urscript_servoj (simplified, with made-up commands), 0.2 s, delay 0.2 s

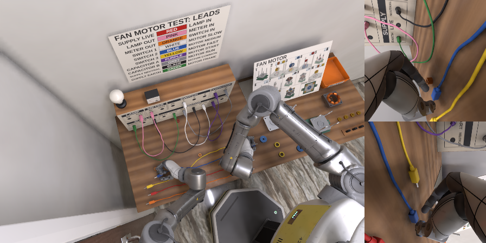R joints 92 29 -124 115 -105 100 -57, 385 -269 29, -39 -64 -66, 85 -52 0, 9, tips 16 33 134, 17 69 135, 7 47 80, -11 43 71. L joints 86 34 -122 110 24 -86 83, 651 154 29, 29 69 -67, -92 38 0, 9, tips 16 -32 134, 17 -69 136, 7 -47 80, -11 -43 71. Torso joints 753. Base. Camera 480 174 1187, 22 -25 -94, -77 -64 -1
right: servoj([1.6104, 0.5060, -2.1700, 2.0049, -1.8291, 1.7447, -0.9965])
right: rq_move(233)
right: set_thumb([0.016, 0.033, 0.134])
right: set_index([0.017, 0.069, 0.135])
right: set_middle([0.007, 0.047, 0.080])
right: set_ring([-0.011, 0.043, 0.071])
left: servoj([1.4991, 0.5959, -2.1328, 1.9132, 0.4169, -1.4985, 1.4501])
left: rq_move(232)
left: set_thumb([0.016, -0.032, 0.134])
left: set_index([0.017, -0.069, 0.136])
left: set_middle([0.007, -0.047, 0.080])
left: set_ring([-0.011, -0.043, 0.071])
set_torso([0.753])
set_base([0.000, 0.000, 0.0000])

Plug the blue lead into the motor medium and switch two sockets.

right: servoj([1.5846, 0.4906, -2.1785, 1.9810, -1.8446, 1.7369, -0.9903])
right: set_thumb([0.015, 0.032, 0.134])
right: set_index([0.016, 0.069, 0.135])
left: servoj([1.4879, 0.5760, -2.1540, 1.8880, 0.4083, -1.4909, 1.4700])
left: set_index([0.016, -0.069, 0.135])
left: set_middle([0.006, -0.047, 0.080])
set_torso([0.751])
set_base([0.000, 0.000, -0.0003])
